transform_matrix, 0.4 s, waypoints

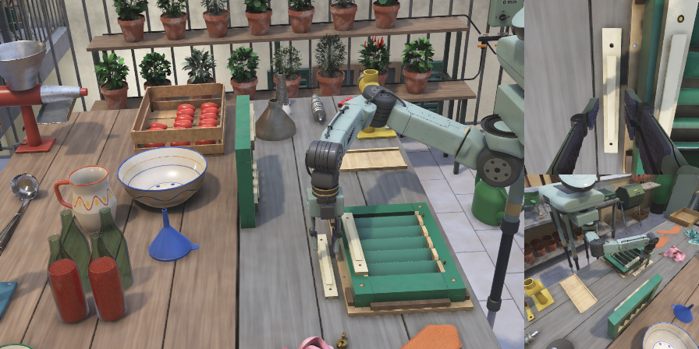R 712 163 924, 0 0 -100, -100 0 0, 37. Base. Camera 866 1417 1848, 0 -87 -50, -100 3 -5
matrix: -0.003 -1.000 -0.001 0.712 -1.000 0.003 0.000 0.163 0.000 0.001 -1.000 0.924; gripper: 0.037
base: 0.000 0.000 0.000

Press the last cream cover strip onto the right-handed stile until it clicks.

matrix: -0.003 -1.000 -0.001 0.714 -1.000 0.003 0.001 0.178 -0.001 0.001 -1.000 0.880
